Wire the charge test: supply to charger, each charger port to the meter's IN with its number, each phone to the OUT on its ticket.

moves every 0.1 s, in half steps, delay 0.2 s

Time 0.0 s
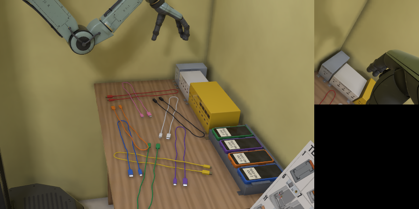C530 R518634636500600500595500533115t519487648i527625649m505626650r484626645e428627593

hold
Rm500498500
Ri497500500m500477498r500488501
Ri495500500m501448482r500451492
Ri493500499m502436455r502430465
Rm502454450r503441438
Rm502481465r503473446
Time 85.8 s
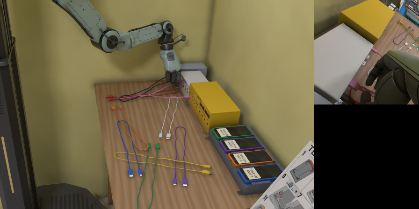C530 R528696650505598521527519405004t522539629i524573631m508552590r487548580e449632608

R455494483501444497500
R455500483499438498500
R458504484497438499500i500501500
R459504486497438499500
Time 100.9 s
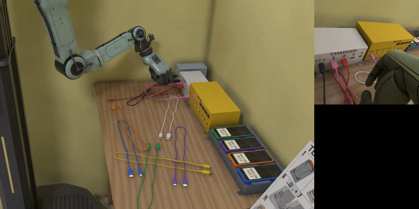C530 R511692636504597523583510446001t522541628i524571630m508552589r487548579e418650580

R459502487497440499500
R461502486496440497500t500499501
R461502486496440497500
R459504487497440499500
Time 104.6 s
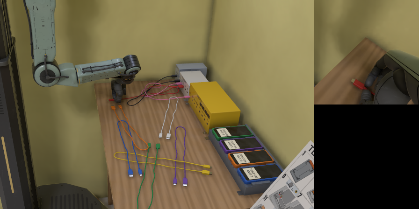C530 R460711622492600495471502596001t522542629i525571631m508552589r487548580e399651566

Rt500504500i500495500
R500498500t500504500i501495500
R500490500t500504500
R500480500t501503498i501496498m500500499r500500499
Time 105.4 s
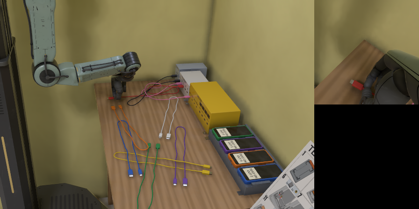C530 R460707622492600495471502596000t522547629i525564631m508552588r487549578e398651566

R500488500t501508496i501492496m500500498
Rm500500498r500501498
Rt501509495i502491495
Rt501510495r500501499
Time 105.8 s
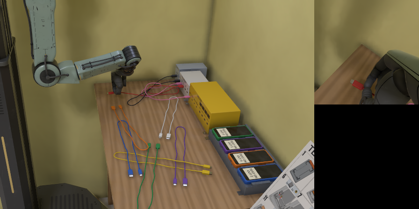C530 R460701622492600495471502596000t522547629i525564631m508552584r487549575e399651566

R500498500500502500500t501510494i502490494m500500499r500500499
R505490497498510501500t502511494
R513482495498518501500i502489493r500500499
R523482492496530502500t502512493m500500499
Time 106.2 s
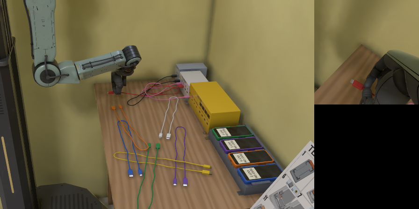C530 R460701622492600495472502596000t522548629i525564631m508553582r487550573e399651566

R530484489495542503500t502513493i502488493
R535488486495552503500
R541492483495558503500t502514492i500487492m500500499r500500499
R542494485494560505500
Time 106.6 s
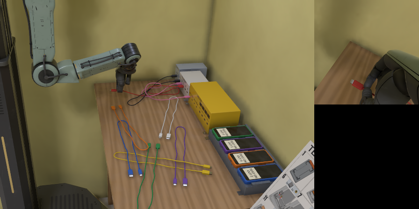C530 R466697620488599495499505600000t522548630i530562631m508553581r487550572e397651566

R542494485494560505500t504514492i496489493
R541496483496560505500i500487491m500501499r500501499
R541498483496562505500t506512493i500488492
R541498483497562506500t506509495i500490494
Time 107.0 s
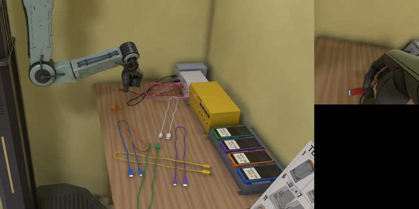C530 R474695617482598497539510592000t518550629i527562631m508553580r487550571e395651566

R542498485497560506500t507507497i501493496m500499501r500499501
R542498485498560505500t506504498i500495497m500499503r500499502
R540498486498560505500m500499504r500499503
R540500486501560506500t507505498i501495497r500499503
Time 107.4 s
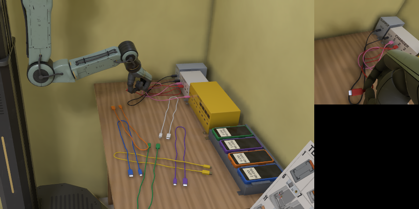C530 R484695613477597506579515559000t516550629i525562632m508553580r487550571e394650566

R540500486501560506500i501495496
R539500484501560506500t507507497i501494496
R539502484501560506500
R540502486503560505500i502493495
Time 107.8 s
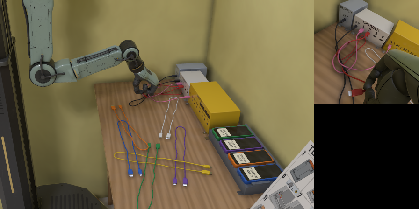C530 R493694610477596518596520518000t516549629i525562631m508552583r487549575e397651566

R540500486505562504500t507508496r500501499
R540500486505562504500t507509496i502492495m500500499
R538500487505560504500i501492494
R538500487506560503500i500492495
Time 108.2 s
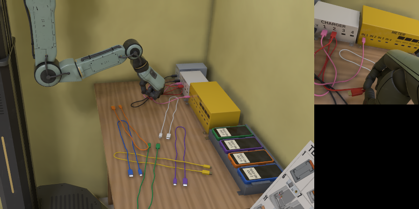C530 R501695607482594530594525478000t517550629i526562631m508552584r487549574e400651567

R540502486505562502500t505507496i499493495
R541502488505560502500t505508496
R540502490505560502500t506505498i500495497
R541506492507560501500m500500501r500499501
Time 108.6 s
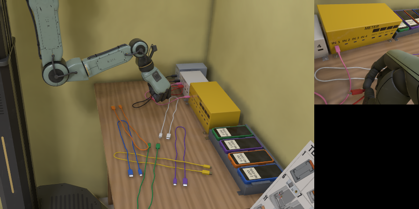C530 R510695604496592539574529439000t517550629i526562631m508552583r487550574e407651569

R546508496506556499500m500500502
R553516511504544500500
R556522525502530499500
R552524527502514499500t507506497i501494496
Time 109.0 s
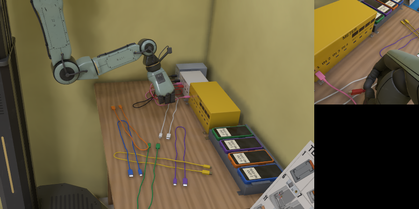C530 R520696603514590542540533415000t516550629i525562631m508552583r487549574e417650573

R550522521t507507497m500500499
R538518512500500500500i501493495
R526510507t507508496i501492495r500501499
R513504502
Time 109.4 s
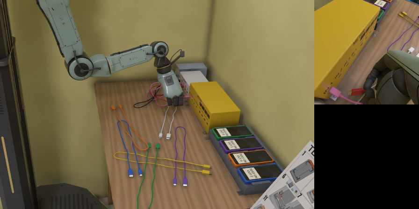C530 R534702608520589541528535410000t516550629i525562631m508552584r487549575e431647579

Rt507509496m500501499
Rt507510495i502491494m500501497r500500498
Rr500500497
R500500500t507511494i502490493m500500497
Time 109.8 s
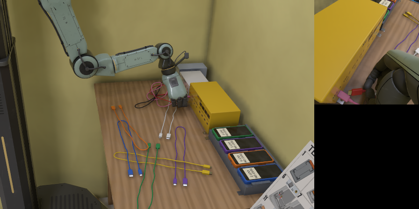C530 R536703609520589541528535410000t516550629i525562631m508553583r487550574e432647580

R500500500504504503500r500501498
R501502497507508505500t507510495
R502504495513510507500m500500498r500501498
R502504495516512509500i498491494m500501497
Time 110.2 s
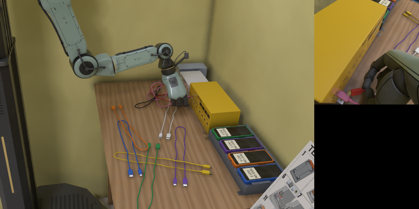C530 R536703609520589541526536410000t518550629i529562631m509553580r487550571e433647580

R502504495520514512500r500501498
R502506495523516513500
R503506494522516511500m500500499
R503504494520514508500t504510494
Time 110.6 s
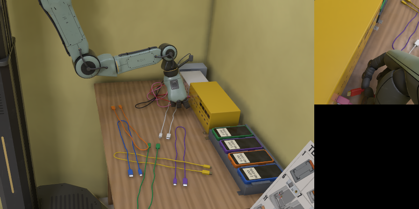C530 R536704608518584552513550415000t520550629i531561631m509554577r487552568e436646578

R502502495516510505500t504511494
R503502496514508504500
R504502498511506503500i496491494
R504502498508504503500t504512493i496490493
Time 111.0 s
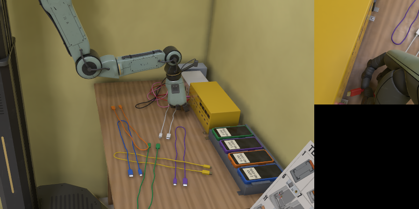C530 R537704607519576561502562422000t520550629i531561631m509554576r487552568e438646576

Ri496490493
Rt504513492
Ri498488492
Rt507510494i501490493r500500499
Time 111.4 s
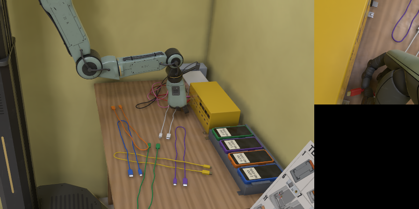C530 R538705607520574565499566425000t519550629i529562631m509554576r487552568e438645576

R498500501498502501500
R498496501493504508500
R501492502488508515500
R502492504485510519500t508512494i503489492
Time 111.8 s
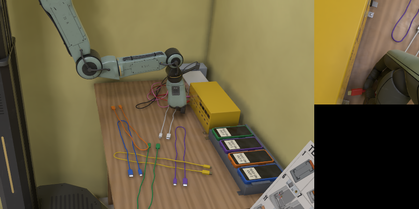C530 R537705607520575564497565424000t516550629i525562631m509554576r487552567e439645576

R502492504486510521500t508513494i503488492
R502490504486510521500t508514493i503487491
R501490502488510520500t508515492i503486490
R500494500493506513500t509516491i504485489
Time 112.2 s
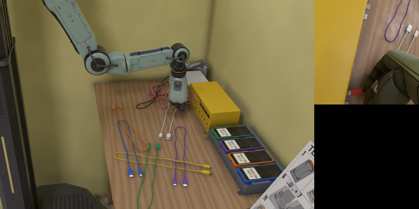C530 R537703607513582555485557419000t516550629i525562632m509554576r487552567e447642580

R500498500i503484489
Rt508517490
Ri504484488
R500500500503498501500t508518490
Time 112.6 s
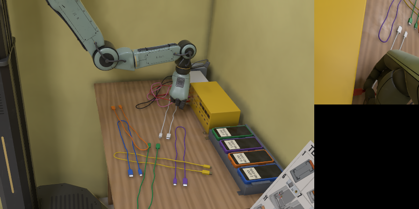C530 R537702607508586550475550417000t516550629i525562632m509554576r487552567e453638582

R501500497513498507500t508514493i503487491m500501499
R503502496524498512500t507511495i502490493
R503500494528498510500t508512494i503489492
R502498495524496508500
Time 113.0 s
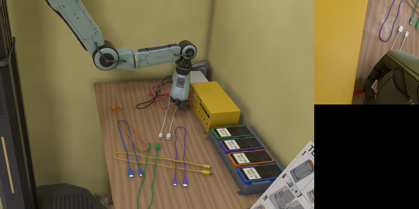C530 R537702607506584554475553419000t516550629i525562632m509554576r487552567e454638581

R501500497514498504500t507510494i501490493m500499501
R503500501
R504500503t508511494
R505500502
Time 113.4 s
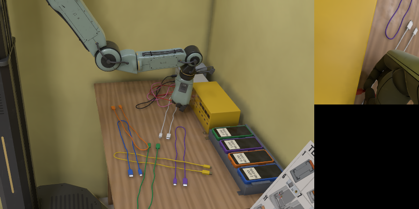C530 R537702607500574567473565429000t516550629i525562632m509554575r487552567e457637577

R508500503t508512494i503489492
R508498503i503488492
Ri503489492
Rt507509496i502491494m500500501r500499501
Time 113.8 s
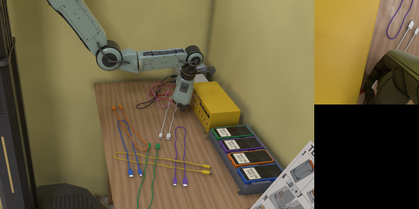C530 R539702608500574567473564429000t516550629i525562632m509554576r487552567e458636578

R504498503500500500500t507505497i501494496m500499503r500499503
Rt507505498m500499505r500498505
R504500500499498498500m499499506r500499505
R502500499498494492500m499500505r500499504
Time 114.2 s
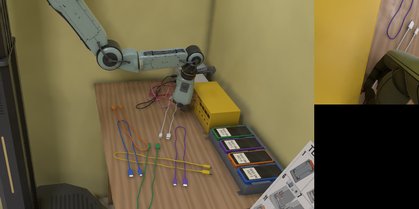C530 R539702608500574567473564429000t516550629i525562632m509553577r487551568e458636578

R498498501497492486500r500499503
R498500501495488478500t507506497m500500502
R497502499495486473500t507507497i501493496r500500501
R497500499499486471500i501493495m500500499r500501499
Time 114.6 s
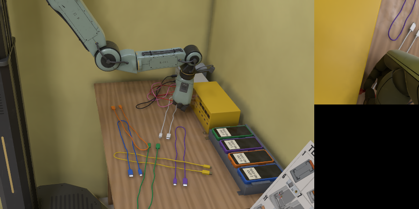C530 R539702608502575566481565426000t516550629i525562632m508552583r487549574e453639578

R498500501499486471500t507508496i502492495m500501498r500501498
R498500501499488473500m500500497r500501497
R498500501502490478500t507509495i502491494m500500497r500501497
R500500500t507510495m500500497r500501497
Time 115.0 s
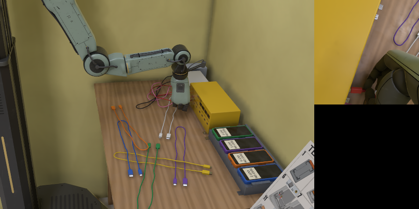C530 R539702608511576564504565424000t516550629i525562632m508553582r487550573e441644576

R500500500501500497500i501490494m500501497
R500502500t507511494i502490493m500501497r500501498
Rr500501498
Rm500500498
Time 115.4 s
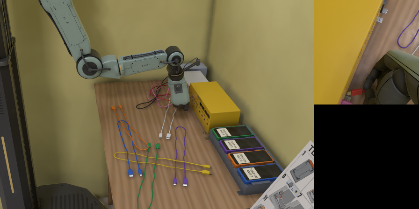C530 R539702608515574566511565425000t516550629i525562632m508553579r487551570e439645576

hold
R495500496497500499500t508512494i503489492
R488498490495502498500
R477498487490506498500t508513493i503488491r500500499
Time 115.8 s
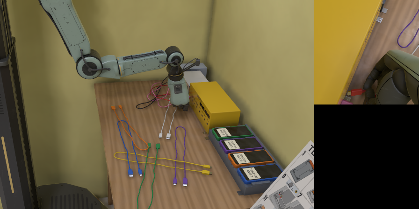C530 R538702607515574565511564424000t516550629i525562632m508553576r487552568e438645576

R468498483484508499500
R458498477479508500500t508514492i503487490m500501500
R454498472478510498500t508515491i503486489
R448500471477512499500t509516491i504485489
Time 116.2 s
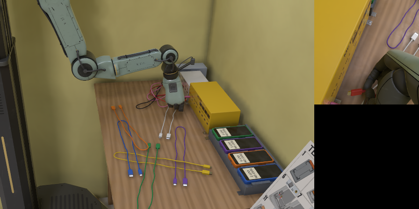C530 R532702603519581555507555417000t516550629i525562632m508554576r487552567e431647575

R447500469475512500500t508517490i503484488
R450500470475512500500r500500501
R451502472475512500500t509518490i504483488m500499501
R450502470476512501500t509518489i504483487r500499501
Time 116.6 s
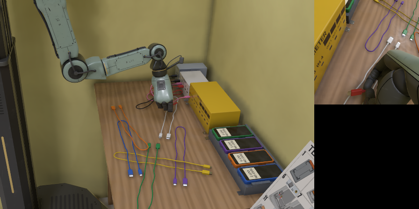C530 R520702595524590537499539408000t516550629i525562632m508554576r487552567e422650574

R450504470474510502500t509519489i504482487
R451506472474510502500t509519488i504482486
R451508472477512503500t509520488i504481486
R456512473480510504500t509520487i504481485
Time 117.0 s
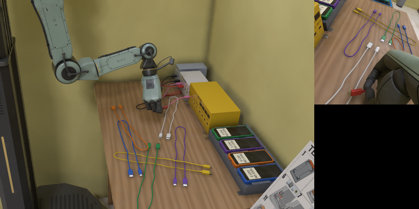C530 R509703588526595517491520402000t516550629i525562632m508553577r487551568e415651573

R463518477481508503500t509519488i504482486m500501499r500501499
R473522483486508503500t508518490i503483488
R480524488490506503500t508514493i503487491m500501498r499501498
R489522492t507511495i502490493
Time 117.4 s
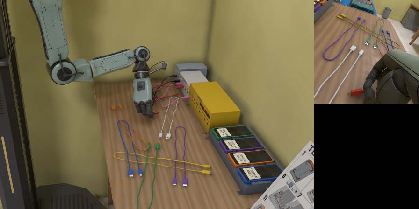C530 R501707582525597502484506402000t516550629i525562632m508554576r487552568e411651572

R495518498498500501500
R497512499t507508495i502492494m500499501r500499501
Rt507498498i500502497m500498504r501498506
Rt506487499i498513498m500500509r501498508
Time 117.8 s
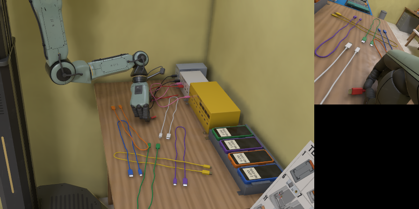C530 R499710581524597499483503402000t516550629i525562632m508555575r486552566e411651572

Rt506483502i498517500m500499512r500498511
Rt503485503i498515501r500498508
Rt501494501i499506501m500499505r500499505
Rt500499499m500500502
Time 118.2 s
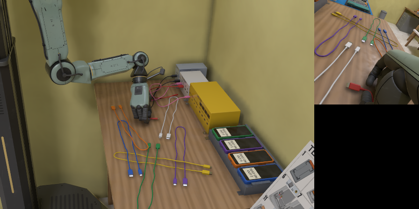C530 R499711581524597499483504402009t522537629i524576630m508553586r486549577e411651572

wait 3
R500496500
R498492501
R498488501
R498484501
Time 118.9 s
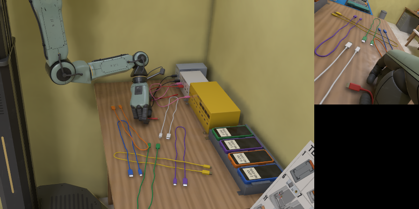C530 R499710581524597499483504402013t522534629i523579631m508552589r487548580e411651572

R497480504
R496476505
R494476505
R496480505
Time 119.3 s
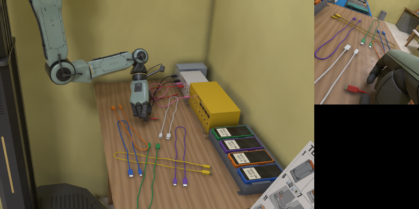C530 R499707581524597499483504402013t522534629i523579631m508552589r487548580e411651571

R497486504
R497490504
R499492503
hold
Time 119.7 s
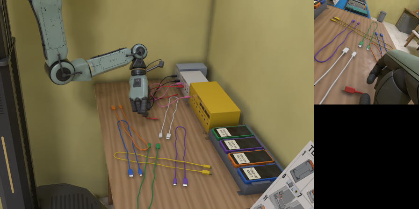C530 R497702582524597499483504402013t522534629i523579631m508552589r487548580e410651571

hold
hold
Rt500503500i500496500
R500502500498500501500t500505500i501494500
R502502499498498501500
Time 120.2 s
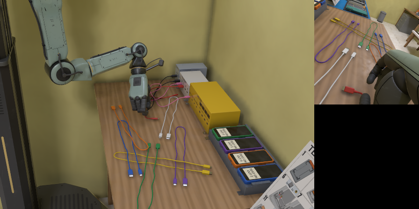C530 R497701583524597499483504402013t522534629i523579631m508552589r487548580e410651572

R502504499499496503500i501495500
R504506498497492506500
R508510498494488510500t500501500
R512518498493484513500t500502500
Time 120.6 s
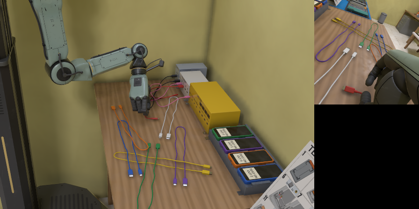C530 R498702583522598499485502401005t522539629i524572631m508552589r487548580e411651572

R516526496490480515500t500502500
R513526495490482512500t500500499i500498499
R507524496495488507500t500503499i500496498m500500498r500500498
R504520498497494504500t500501500i499500500m500500501r500499500
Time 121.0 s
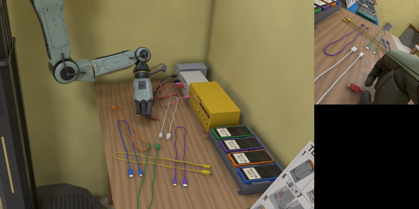C530 R500707582512599494498494400002t522540629i524571631m508552589r487548580e414651573

R502514499i500502501m500500501r500500501
R501506502i500502501r500500501
hold
R500500500
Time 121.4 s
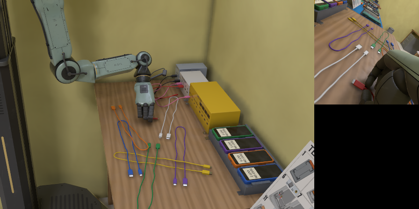C530 R501711581510599493502493400001t522542628i524571631m508552589r487548580e415651574

Rt500502500i500498500
Rt500505500i500495500
Ri500495500
Rt500504500i501495500
Rt500503500i501495499
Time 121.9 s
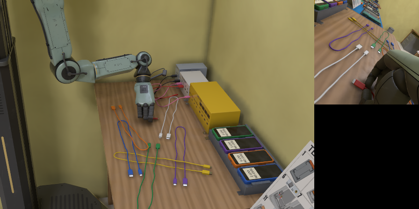C530 R501711581510599493502493400000t522545629i524567631m508552590r487548580e415651574

Rt500502499i500496498
Rt501509495i502490494m500500497r500500497
Rt502512493i503488492m500499496r500500496
R500498500t501509496i502491495
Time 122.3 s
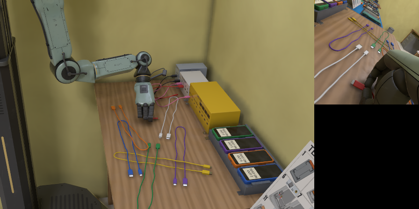C530 R501711581510599493502493400000t522546629i525565631m508552589r487548580e415651574

R500490500t500505498i498494497m500500496r500500496
R500480500t499502499i495497499m500500496
R500468500t501503499i499496498m500501497r500501498
R500460500
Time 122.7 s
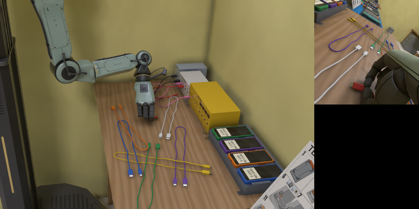C530 R501708581510599493502493400000t521547628i525564631m508552583r487548574e415651574

R500466500
R500476500
R500488500m500500501
hold
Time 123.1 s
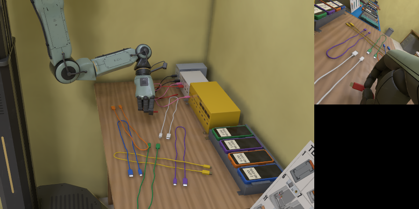C530 R501702581510599493502493400000t521546629i525564631m508553582r487549573e415651574

R500500500
hold
R501498502
R505484506504498498500
R512472514512498496500
R525474530524496494500
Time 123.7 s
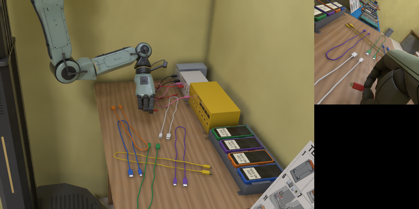C530 R501701581510599493502493400000t521546629i525564631m508552583r487549573e415651574

R538480546536494490500
R548488556544492488500
R553496562550494487500r500500501
R553506567553496488500m500500501
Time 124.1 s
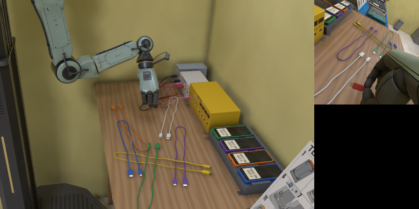C530 R506695589515598510506510401000t521546629i525564631m508552583r487549573e416650574

R556514563552496491500
R564524545539496493500r500500501
R569532524525498496500m500500501
R564532514r500500501
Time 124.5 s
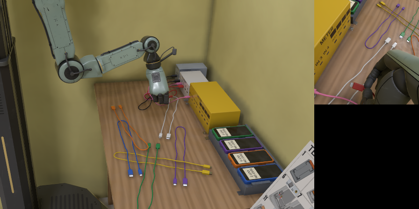C530 R521696606522584550512548413000t521546629i525564631m508552584r487549574e422650575

R554528508m500500501
R541520505
R527512504
R514506501
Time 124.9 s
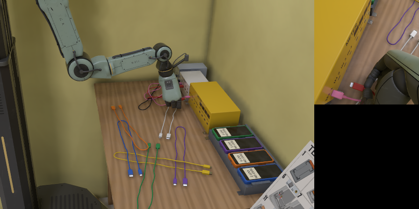C530 R533702609522580556513555417000t521546629i525564631m508552584r487549575e430648576

hold
hold
hold
R502496499494500510500m500500499r500500499
